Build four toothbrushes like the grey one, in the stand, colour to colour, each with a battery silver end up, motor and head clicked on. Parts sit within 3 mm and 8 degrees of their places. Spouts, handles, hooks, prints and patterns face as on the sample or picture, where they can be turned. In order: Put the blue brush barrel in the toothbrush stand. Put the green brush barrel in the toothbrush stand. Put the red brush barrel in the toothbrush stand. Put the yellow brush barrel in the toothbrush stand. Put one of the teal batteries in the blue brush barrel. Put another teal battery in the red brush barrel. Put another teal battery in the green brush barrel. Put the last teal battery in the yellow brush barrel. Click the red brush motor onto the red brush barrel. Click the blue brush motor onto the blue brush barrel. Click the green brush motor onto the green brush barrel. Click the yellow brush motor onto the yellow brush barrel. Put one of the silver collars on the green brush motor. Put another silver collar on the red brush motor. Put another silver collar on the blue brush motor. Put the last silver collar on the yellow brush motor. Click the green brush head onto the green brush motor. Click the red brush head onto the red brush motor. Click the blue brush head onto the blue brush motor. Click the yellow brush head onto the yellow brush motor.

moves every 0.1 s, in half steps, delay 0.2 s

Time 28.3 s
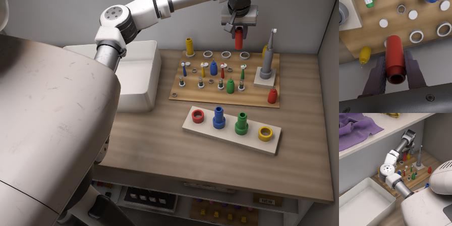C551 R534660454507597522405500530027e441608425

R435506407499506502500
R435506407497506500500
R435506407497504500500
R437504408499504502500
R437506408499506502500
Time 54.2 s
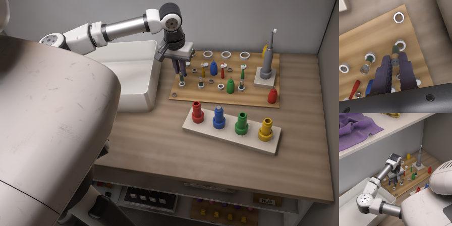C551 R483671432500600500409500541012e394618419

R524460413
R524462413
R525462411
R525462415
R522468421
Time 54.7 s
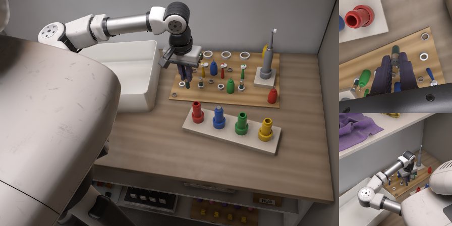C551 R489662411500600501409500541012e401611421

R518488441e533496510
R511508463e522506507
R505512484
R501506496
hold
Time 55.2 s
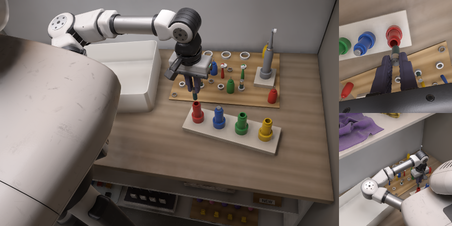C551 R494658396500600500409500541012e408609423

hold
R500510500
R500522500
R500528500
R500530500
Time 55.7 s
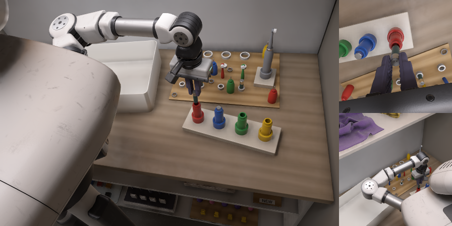C551 R494660396500600500409500541012e408610423

R500536500
R500542500
R500536500
R500524500
R500512500
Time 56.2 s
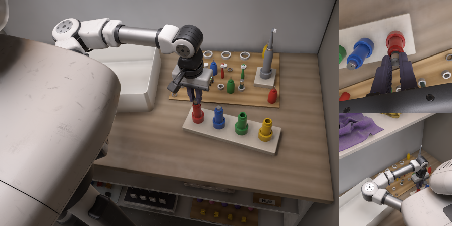C551 R494670396500600500409500541012e408614424

hold
hold
R500500500500500500514
hold
hold
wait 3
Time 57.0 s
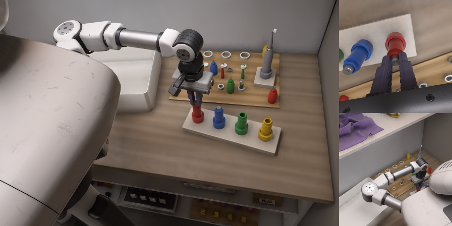C551 R494671396500600500409500541026e408615424

hold
hold
R501474506500500500503
R503454520
R507468556
R512498590
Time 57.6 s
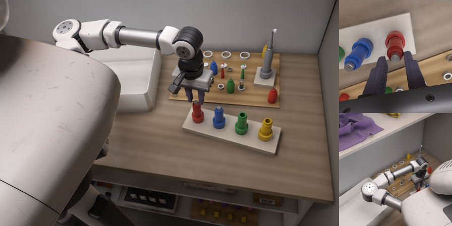C551 R494666397500600500409500541026e408613423

R516516608
R516520611
R516522611
R514524607
R510530579
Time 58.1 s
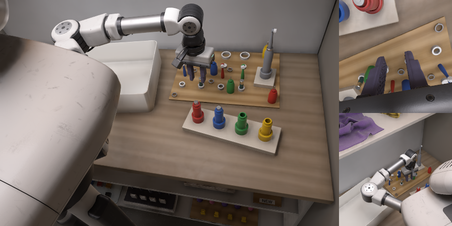C551 R498670427500600499409500541029e407615424

R506534548
R503524522
R502510507
hold
hold
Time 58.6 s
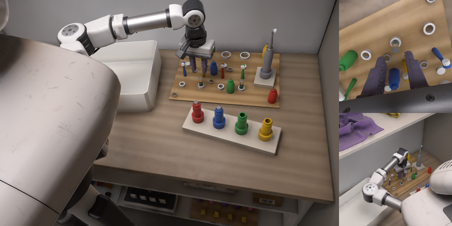C551 R499675436500600500409500541029e409618424

R500518500
R500536500
R500542500
R500538500
R500532500e503524500
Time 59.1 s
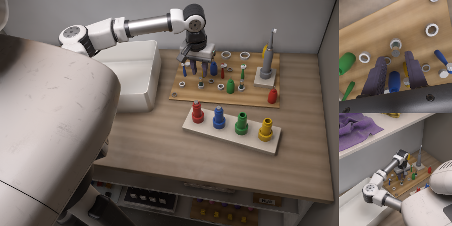C551 R499681436500600500409500541029e409621424

R500524500
hold
R500504500
hold
R500500500500500500470
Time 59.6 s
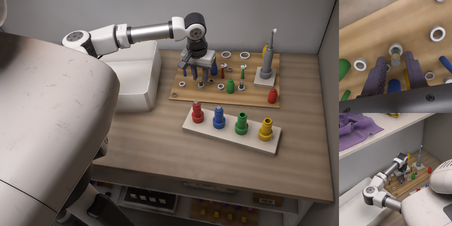C551 R499686436500600500409500541029e410624424

hold
hold
hold
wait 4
R500474500
R499448494
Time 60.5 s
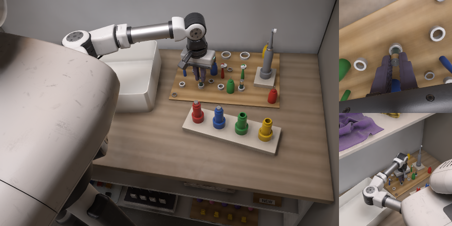C551 R499686436500600500409500541012e410624424

R498434470
R498438440
R503448417
R510462405
R523468401
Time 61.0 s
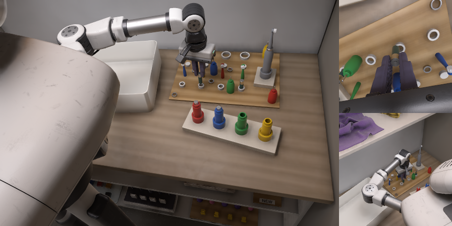C551 R499671425500600501409500541012e409617424

R537468405
R551468411
R560468415
R565468419e594484502
R567468423
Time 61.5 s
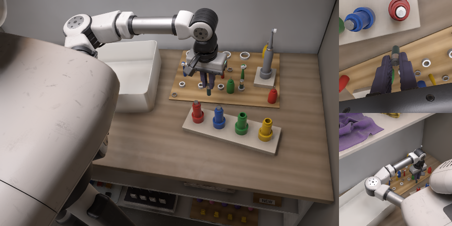C551 R508664403500600500409500541012e423610426

R567470426
R562472429
R547492445
R531510466
R514514485
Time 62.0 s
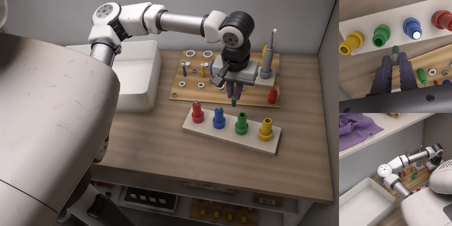C551 R526656382500600501409500541012e446606424

R505506496
hold
hold
R498512499
R498522499499500502500
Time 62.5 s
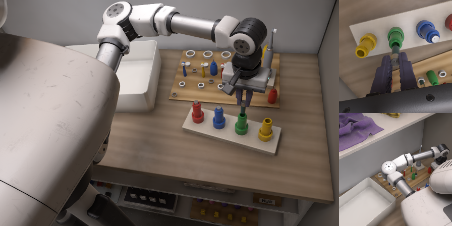C551 R528658380500600500409500541012e449606423

R498528499
R500530500
R500536500
R500540500
R500536500
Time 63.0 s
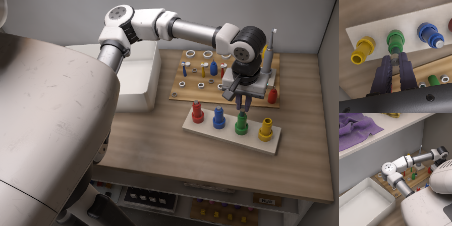C551 R528667380500600500409500541012e449610424

R500526500
R500514500
hold
hold
R500500500500500500514
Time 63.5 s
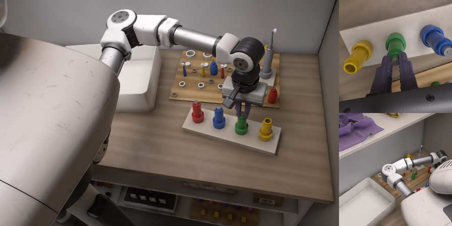C551 R528671380500600500409500541012e449613424

hold
hold
hold
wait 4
R501474506500502500503
R502454517500506500500
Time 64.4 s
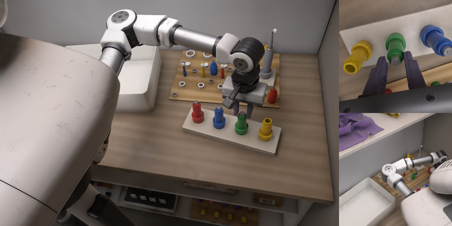C551 R528671380500600500409500541026e449613424

R507464546500514500500
R513492575500520500500
R517510596500522500500
R518516605500522500500
R517518609501522498500
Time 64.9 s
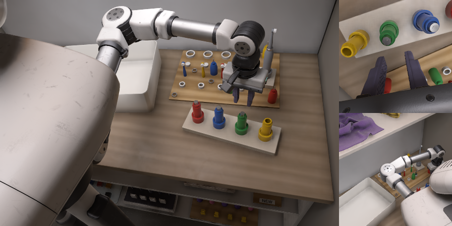C551 R530666394500600500415500553029e445611424

R517518606501522498500
R518518602503524500500
R515520592503524500500
R512526567501518498500
R508532542500510500500
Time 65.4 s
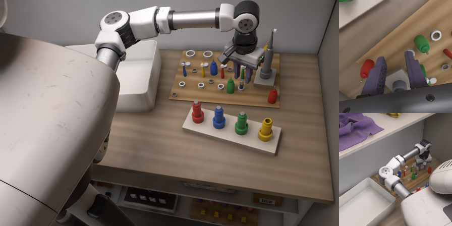C551 R535671421500600500428500570029e444615425

R504524518
hold
R500500500501502498500
hold
hold
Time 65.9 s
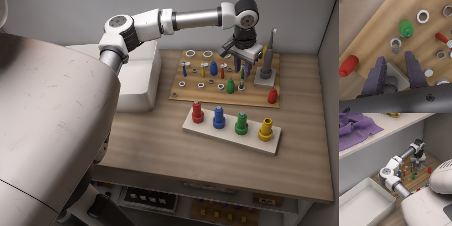C551 R535675427499600500432500573029e445617425

R502516501
R502534501
R502542501
R502540501
R500532500
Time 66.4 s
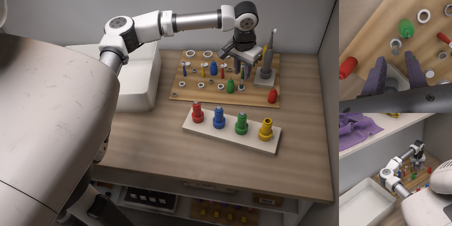C551 R536680427500600500432500573029e445620425

R500522500
R500512500
R500504500
hold
R500498500500498500470
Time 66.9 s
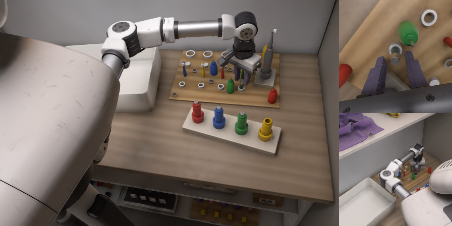C551 R536686427500600500432500573029e445622425

hold
R500500500500500500500
hold
hold
hold
hold
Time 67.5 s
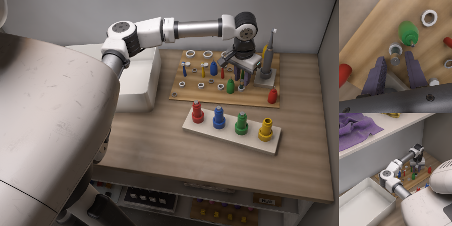C551 R536686427500600500432500573029e445622425

hold
hold
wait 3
R500474500
R498446499
R500418490500494500500e503466500
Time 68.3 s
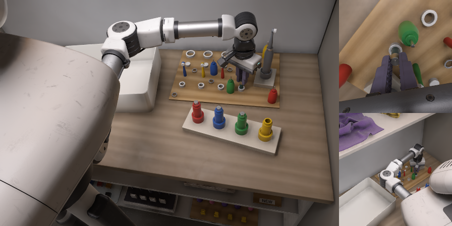C551 R536686427500600500432500573012e445621425

R503406480500490500500
R508412456500488500500
R510430435500486500500
R512456426499480502500
R512476426499478502500
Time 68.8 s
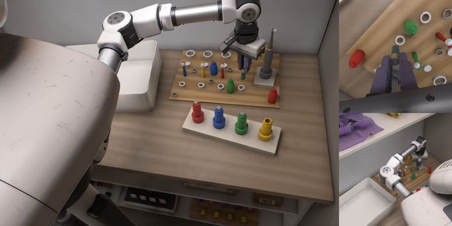C551 R537665421500600500427500568012e447611424

R513492427500480500500
R513496427500486500500
R512496426500488500500
R512496426498488499500
R512496426497490500500
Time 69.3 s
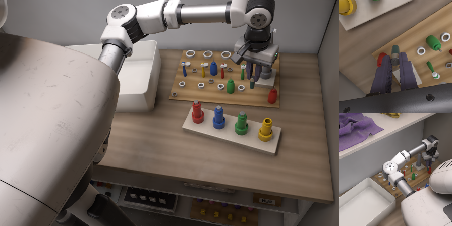C551 R540659399500600501416499554012e453608422

R512496426499490502500
R513496427500488500500
R512498429500488500500
R510498437500490500500
R507498448500492500500
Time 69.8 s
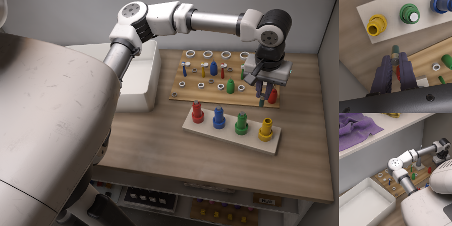C551 R544658380500600500410500544012e463606419

R504498468
hold
hold
hold
hold
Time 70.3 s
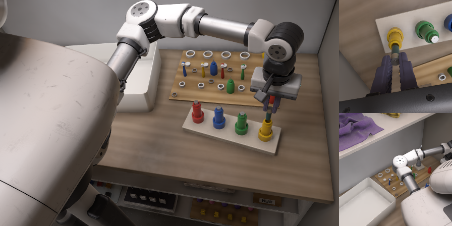C551 R545658372500600501409500541012e466605417

R502510501
R503522500498500499500
R503528500
R502530501
R499536502e499526504
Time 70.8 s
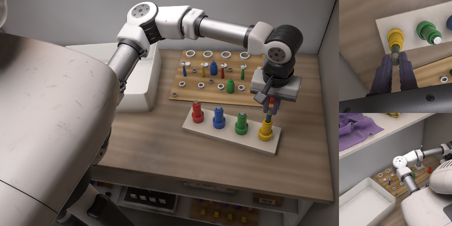C551 R545663373500600500409500541012e466607417

R500540500
R500536500
R500526500
R500512500
R500504500
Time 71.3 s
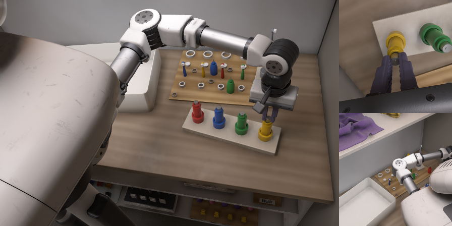C551 R545671373500600500409500541012e467612418

hold
hold
R500500500499500502514
hold
R500500500500500500500
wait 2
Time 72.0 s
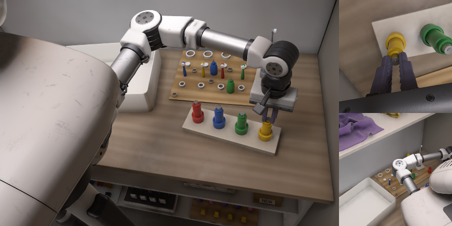C551 R545671373500600499409500541019e467612418

hold
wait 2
R501474506500500500518
R505454516
R519466550
R534496584
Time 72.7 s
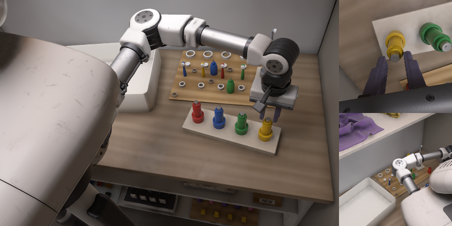C551 R546665375500600500409500541029e466610418

R539514603
R538520605
R539520603
R538522598
R530530573
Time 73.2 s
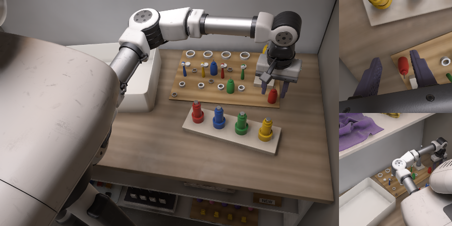C551 R555668399500600499409500541044e467612418

R516534545
R508524519
hold
hold
hold
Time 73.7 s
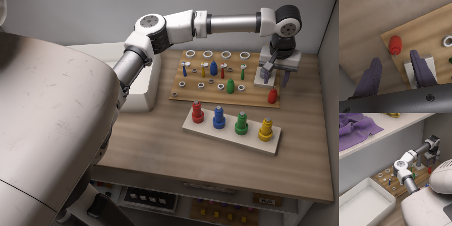C551 R559674410500600499409500541044e469615417

R502520501
R502540501501500498500
R502558501
R500562500
R500560500
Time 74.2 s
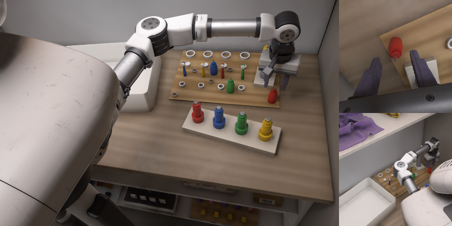C551 R559683411500600500409500541044e469619417

R500550500
R500538500
R500526500
R500512500
hold
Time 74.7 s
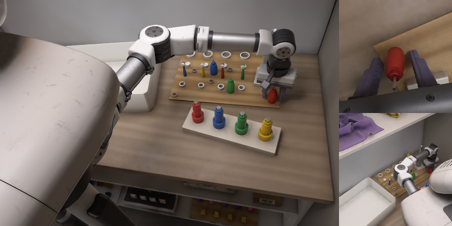C551 R559694410500600500409500542044e469625417

hold
R500500500500500500460
R500500500500500500460
R500500500500500500460
R500500500500500500465
hold
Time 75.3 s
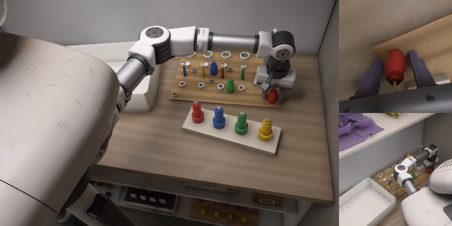C551 R559694410500600500409500542028e469625417

hold
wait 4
R500472500
R496442499
R478418496
R455414490
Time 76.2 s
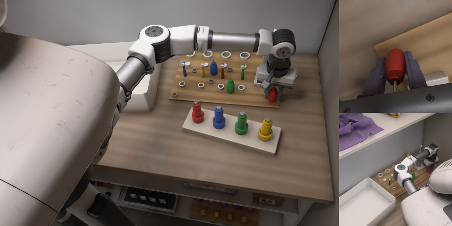C551 R559688410501600500409500541028e469622417

R427430484e438468525
R406452478e418478528
R394466477e409484526
R391470477499500502500
R391472474
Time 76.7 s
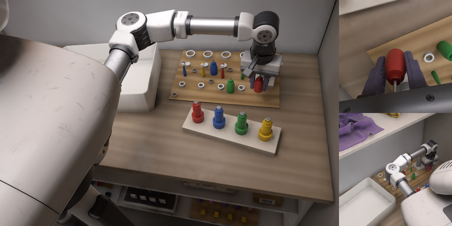C551 R537671405501600500409501541028e450614423

R391472474
R390472476
R390474476500500503500
R394472477
R401476477
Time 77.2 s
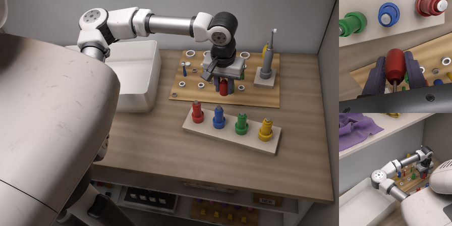C551 R511664400501600501409500541028e424609426

R423496482
R451514488
R476514495
hold
hold
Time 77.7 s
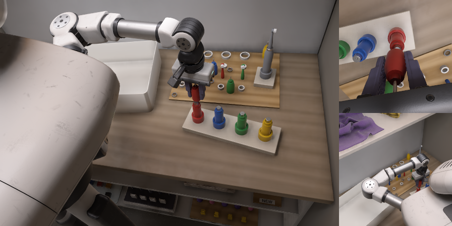C551 R494663396500600501409500541028e408609423

hold
R500512500
R500524500
R500528500
R502526501
R500524500
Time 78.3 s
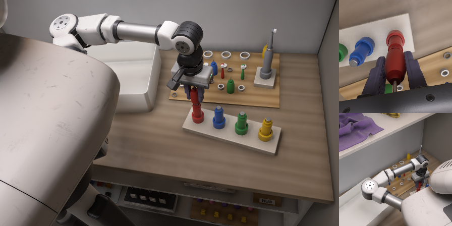C551 R494667396500600500409500541028e408611423

R500522500
R500514500
hold
hold
R499514502
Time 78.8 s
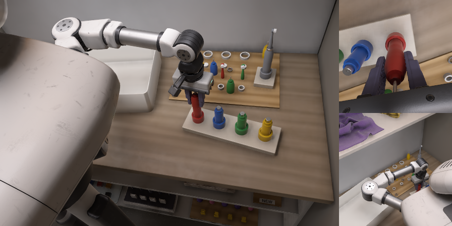C551 R494671396500600500409500542028e408613424

R499524502
R500534500
R500542500
R499544502
R499540502
R500522500e496522502
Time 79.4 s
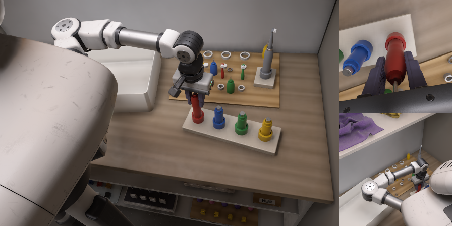C551 R494672396500600502409500542029e408613424

R500508500e500510500
R500494500e497500500
R500484500497500500500e498492499
R500484500e498490499
Re500498500
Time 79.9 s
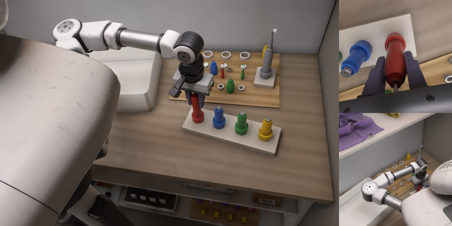C551 R494671396500600500409500542028e408613424

hold
hold
R498508499
R498516499500500500514
hold
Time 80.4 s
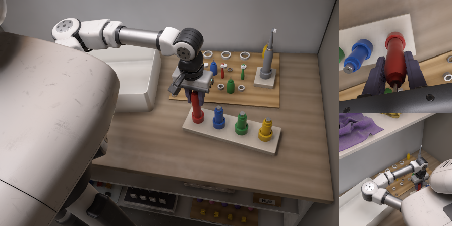C551 R494670396500600500409500542028e408613424

hold
R500500500
hold
hold
hold
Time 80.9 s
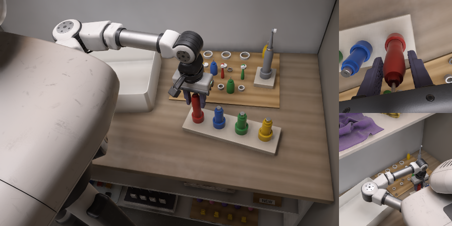C551 R494672396500600500409500542042e408614424

hold
R500472500
R500442500500500500503
R500418503
R503416512500498500500
R517456546500494500500
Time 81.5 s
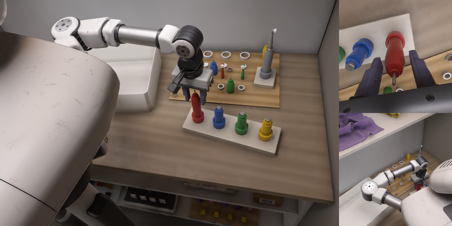C551 R494664396500600500409500542042e408609423

R531502582500490500500
R536528601500488500500
R535530605500488500500
R535530605500486500500
R536530604500486500500
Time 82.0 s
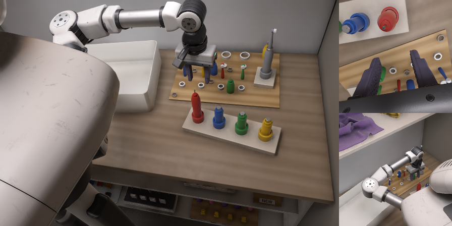C551 R501660416500600499406500534045e411609424

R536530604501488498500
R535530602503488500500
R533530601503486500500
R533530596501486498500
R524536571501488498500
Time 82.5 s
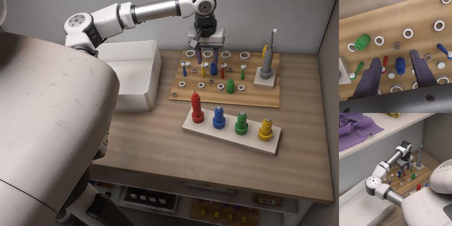C551 R510668443500600499402500522045e421612426

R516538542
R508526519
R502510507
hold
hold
